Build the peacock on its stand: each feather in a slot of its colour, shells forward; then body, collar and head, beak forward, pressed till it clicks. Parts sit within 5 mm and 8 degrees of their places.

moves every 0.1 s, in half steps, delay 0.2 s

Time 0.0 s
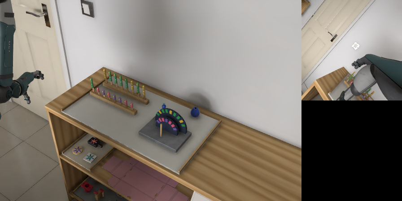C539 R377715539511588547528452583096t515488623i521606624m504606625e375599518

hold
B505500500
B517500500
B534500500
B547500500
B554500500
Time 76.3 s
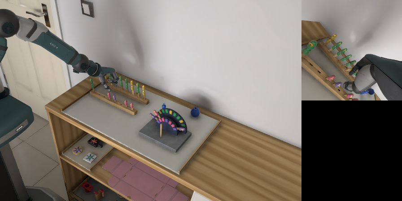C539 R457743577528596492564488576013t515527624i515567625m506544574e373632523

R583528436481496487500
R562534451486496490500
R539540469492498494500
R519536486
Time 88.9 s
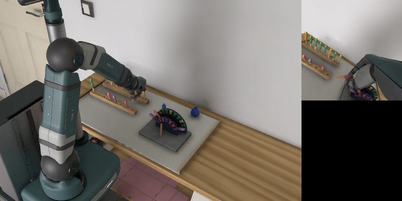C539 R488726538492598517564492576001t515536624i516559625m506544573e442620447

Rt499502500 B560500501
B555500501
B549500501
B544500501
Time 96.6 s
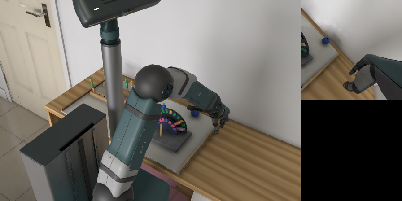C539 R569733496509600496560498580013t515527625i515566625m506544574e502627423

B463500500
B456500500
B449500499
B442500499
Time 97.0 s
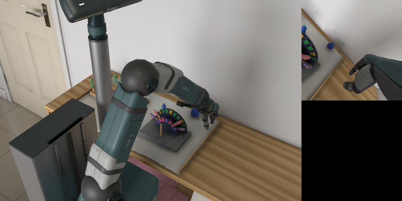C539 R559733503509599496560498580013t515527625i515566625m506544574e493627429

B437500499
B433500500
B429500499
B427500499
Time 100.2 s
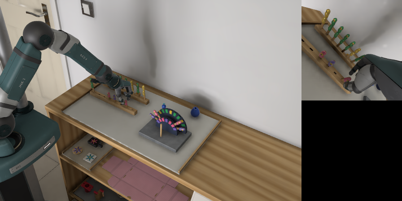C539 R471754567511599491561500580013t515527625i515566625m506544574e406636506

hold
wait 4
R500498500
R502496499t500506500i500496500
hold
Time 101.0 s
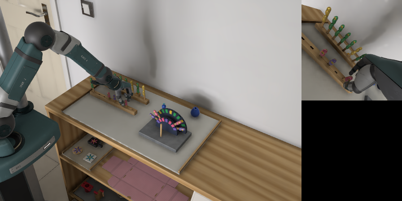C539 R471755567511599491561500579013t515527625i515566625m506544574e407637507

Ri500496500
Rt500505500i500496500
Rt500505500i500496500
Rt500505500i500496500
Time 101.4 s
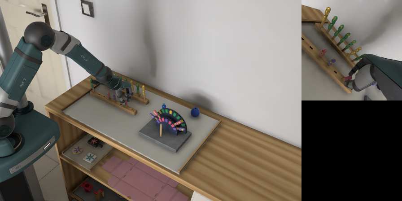C539 R471754567511599491561500579005t515533625i516562625m506544574e407637507

Rt500505500i501495500
Rt500501500i500499500
Rt500501499m500500499
R500494500
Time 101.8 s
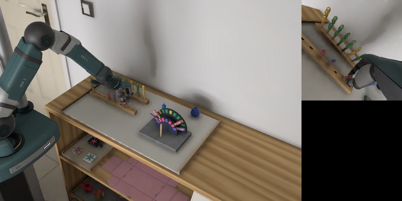C539 R471754567511599491561500579000t515537625i516559626m506544574e407637507

R500486500
R500480500m500500499
R499480498
hold
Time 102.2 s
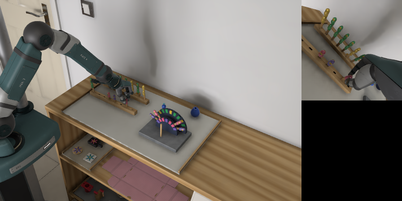C539 R471752567511599491561500579000t515536624i516559626m506544573e406636506

hold
R500500500
hold
R500498500
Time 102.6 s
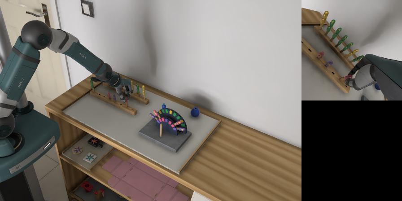C539 R471751567511599491561500579000t515536624i516559626m506544573e405635505

hold
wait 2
R500488500
R496472501
R485454507
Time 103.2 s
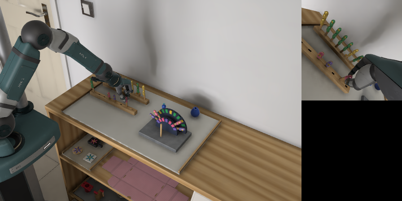C539 R471750567511599491561500579000t515536624i516559626m506544573e405635505

R469444514503498501500
R446442527506498505500
R428444537508498506500
R419446544509498508500
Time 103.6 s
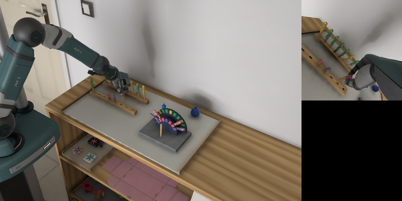C539 R467741569511599493560499580000t515536624i516559626m506544573e400631502

R418448545509496508500
R418448545509496508500
R416450545509496510500
R416448545507496510500
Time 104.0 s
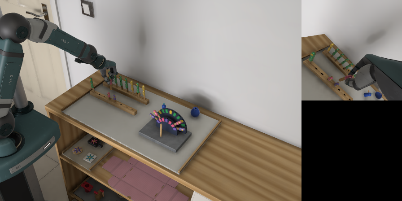C539 R451730578506600499558497581000t515536624i516559626m506544573e390625499

R416450547507496510500
R414454548509496510500
R416466545509496510500
R434496535507500510500
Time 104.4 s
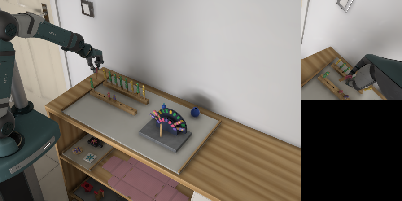C539 R435719587500600505556496582000t515536624i516559626m506544573e382622495

R455524524505502509500
R477526513504502505500
R489512505
hold
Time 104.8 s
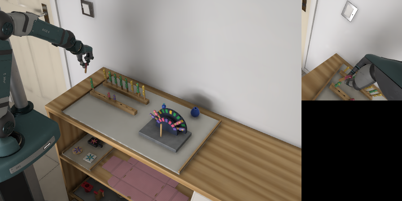C539 R423720593494599509557496582000t515536624i516559626m506544573e379622496

hold
hold
B504500500
B512500500
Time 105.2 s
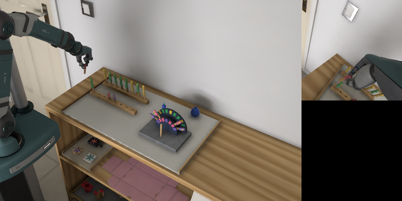C539 R422720594494599510557495582000t515536624i516559626m506544573e379622497

B521500500
B530500500
B538500500
B546500500
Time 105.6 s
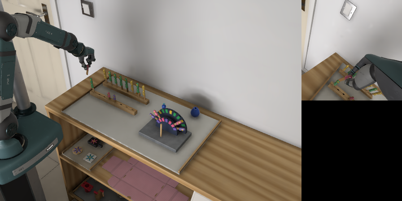C539 R427720591494599510557495582000t515536624i516559626m506544573e382622494

B553500500
B559500500
B564500500
B568500500
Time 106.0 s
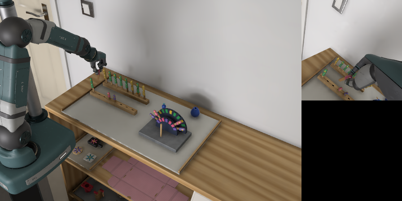C539 R443720579494599510557495582000t515536624i516559626m506544573e397622484

B571500500
B573500500
B575500500
B575500500
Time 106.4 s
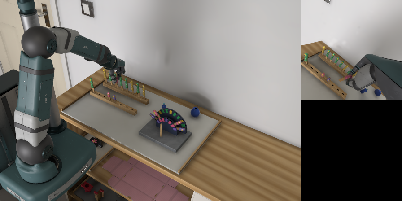C539 R466720563494599510557495582000t515536624i516559626m506544573e419622468

B573500500
B571500501
B568500501
B564500500
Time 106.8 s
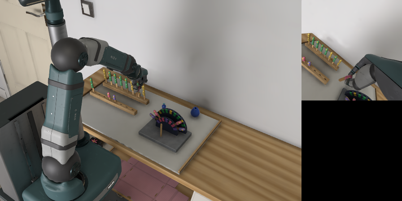C539 R490720545494599510557495582000t515536624i516559626m506544573e444622450

B558500500
B552500500
B544500500
B537500500
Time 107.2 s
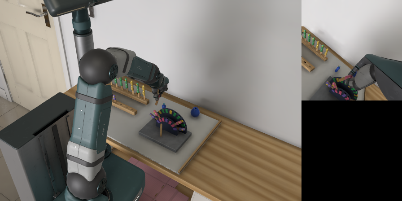C539 R511720530493599510557495582000t515536624i516559626m506544573e466622434

B529500500
B521500500
B512500500
hold
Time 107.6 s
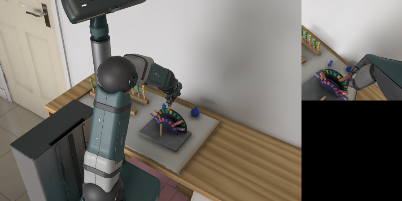C539 R523720522493599510557495582000t515536624i516559626m506544573e479622425

hold
hold
hold
hold
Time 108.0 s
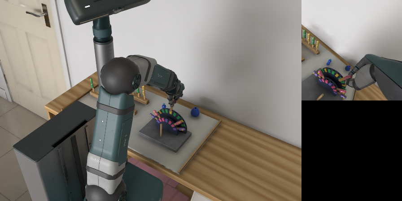C539 R524720521494599510556495582000t515536624i516559626m506544573e481622423

hold
R503520497
R508542493501500497500
R508556493
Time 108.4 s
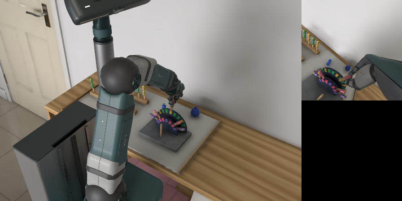C539 R524720521494599510557495582000t515536624i516559626m506544573e481622423

R505556496502502499500
R501542497
R498524501
R498508501
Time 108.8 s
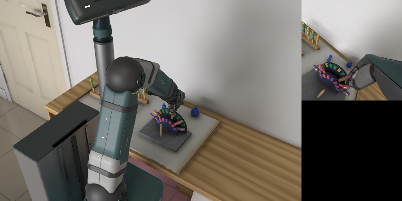C539 R526731520494599511557494582000t515536624i516559626m506544573e484624428

R498502501
R500500500
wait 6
R500502500
R501502502
R501504504
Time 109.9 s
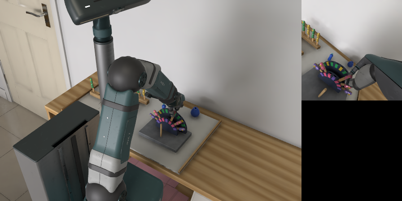C539 R525733520494599511557494582000t515536624i516559626m506544573e485625429

R501504504
R499506503
R499504503
hold
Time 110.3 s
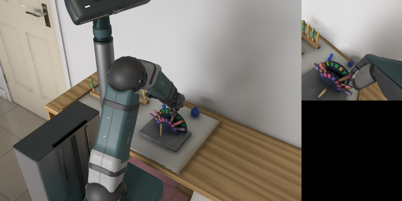C539 R526734520494599511557494582000t515536624i516559626m506544573e485625430

R500500500
hold
hold
hold
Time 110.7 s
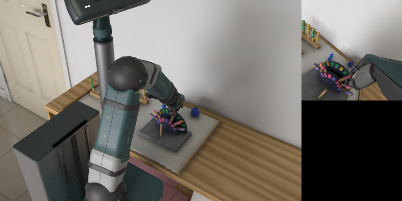C539 R526735521494599511557494582000t515536624i516559626m506544573e485626431

R502506499
R503512497
R502518499
R496520501
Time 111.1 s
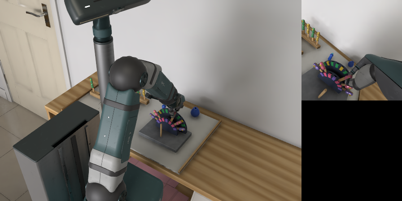C539 R526735521494599511557494582000t515536624i516559626m506544573e486626431

R495518504500498500500
R497514503
R498508501t500501500
Rt500499500i500501500
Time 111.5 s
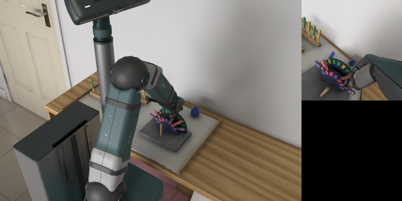C539 R525739521494599511557494582000t515536624i516559626m506544573e487627433

Rt500496500i500504500
Rt500494500i499506500
Rt500493500i499506500m500500501
hold
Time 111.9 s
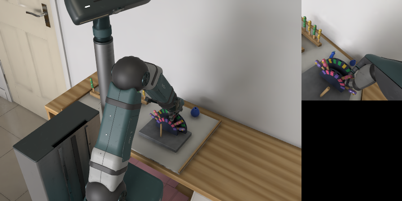C539 R525740521494599511557494582003t515534624i516561626m506544573e487627434

Ri500501500
hold
hold
R503486497
R508472493500502500500
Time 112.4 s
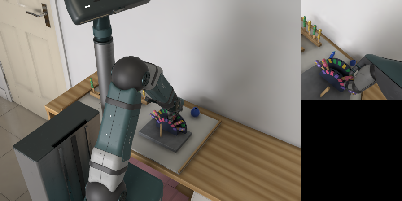C539 R525740521494599511557494582011t515529624i515565626m506544574e487627434

R522462485499502498500
R540460475498504494500t500499500i500501500
R563470461495504491500
R579484452493504490500
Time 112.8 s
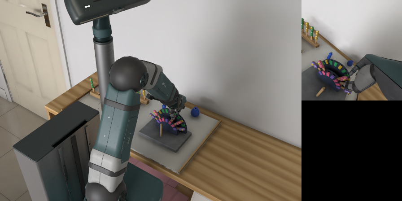C539 R528734519496599511557494582011t515529624i515565626m506544574e486626431

R589494449490504488500
R593494448490502488500t500499500i499501500
R592494446488502489500
R588494447488502489500i500501500
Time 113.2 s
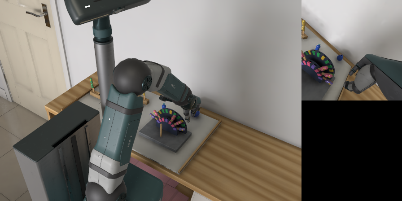C539 R544731510503600506559494580012t515528624i515566626m506544574e488624426

R576494455491502490500
R558496463493502492500
R535498477
hold
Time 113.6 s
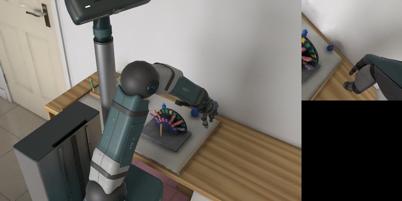C539 R561730500510600499560495580013t515527624i515566626m506544574e493625424

hold
hold
R500498500
B496500500
B490500500
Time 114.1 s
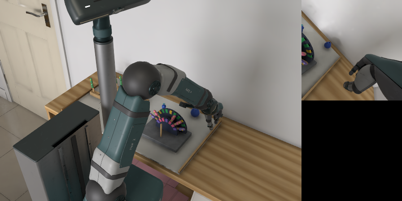C539 R564730498511599498560495580013t515527624i515566626m506544574e494625423

B483500500
B476500500
B468500500
B461500500
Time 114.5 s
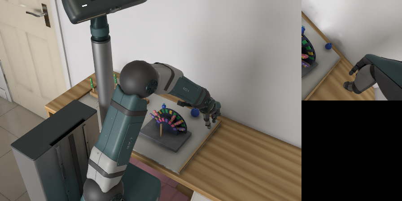C539 R561730500511599498560495580013t515527624i515566626m506544574e491625426

B455500501
B449500501
B444500501
B439500500
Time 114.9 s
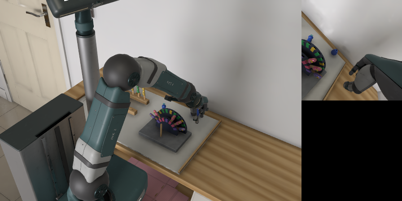C539 R548730509511599498560495580013t515527624i515566626m506544574e479625434

B435500500
B431500500
B428500500
B426500501
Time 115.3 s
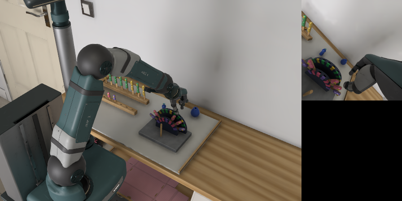C539 R528730523511599498560495580013t515527624i515566626m506544574e459625449

B424500501
B423500501
B423500500
B424500500
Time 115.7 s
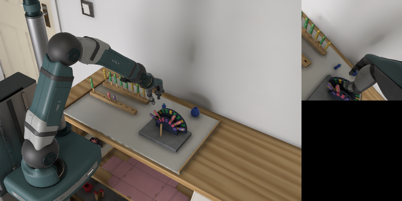C539 R504730541511599498560495580013t515527624i515566626m506544574e435625466

B425500500
B427500501
B430500501
B433500501
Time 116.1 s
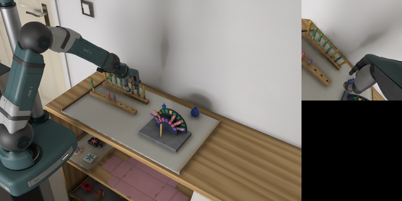C539 R478730559511599498560495580013t515527624i515566626m506544574e409625484

B437500500
B442500500
B447500500
B453500500
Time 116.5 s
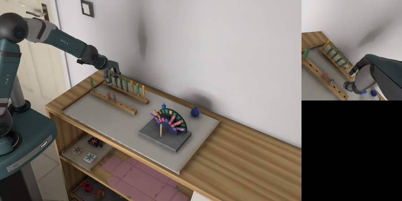C539 R455730576511599498560495580013t515527624i515566626m506544574e386625501

B459500500
B465500500
B472500501
B479500501
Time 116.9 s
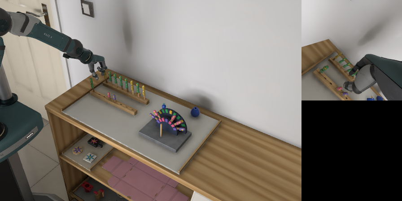C539 R438730587511599498560495580013t515527624i515566626m506544574e370625512

B487500500
hold
hold
hold
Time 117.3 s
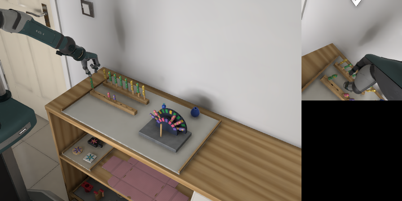C539 R431730593511599498560495580013t515527624i515566626m506544574e362625518

hold
hold
R516510491497500499500
R532524482497500497500
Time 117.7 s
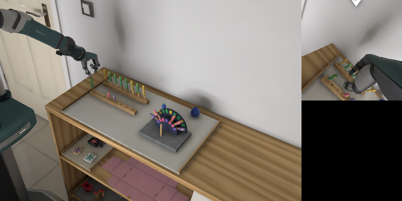C539 R431730593511599498560495580013t515527624i515566626m506544574e362625518

R550538472494502495500
R562546464492502494500
R569550460490500495500
R571552459489500493500
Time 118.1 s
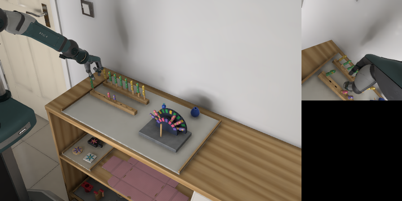C539 R436734589513599495560496580013t515527624i515566626m506544574e366627519

R567552460491500492500
R560552465492500494500
R542546474
R522540485
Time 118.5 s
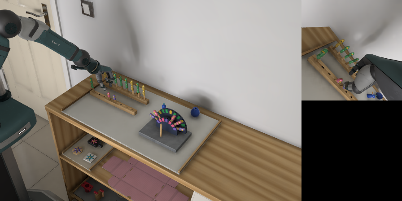C539 R450744581517598488560499580013t515527624i515566626m506544574e376633522

R508532491499500498500
R503522497
R501512497
hold
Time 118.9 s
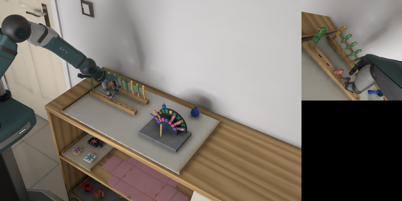C539 R456753578519597486560500580013t515527624i515566626m506544574e382638524

hold
R500500500
hold
hold
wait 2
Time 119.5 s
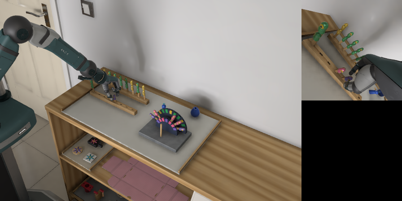C539 R457755578519597486560500580013t515527624i515566626m506544574e383639524

R500498500t500505500i500495500
hold
Ri500495500
Rt500504500i500494500
Rt500504500i500494500
Ri501494500
